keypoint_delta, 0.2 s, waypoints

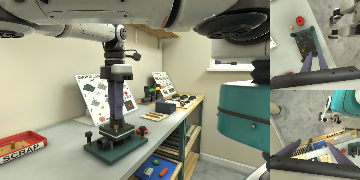R 436 -37 716, 0 100 0, -86 0 -51, 128. L -65 149 486, 0 100 1, 65 1 -76, 24. Base. Camera 1113, 0 13 99, 100 0 0

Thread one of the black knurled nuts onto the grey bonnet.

L499501500495500505506500493 B500500500
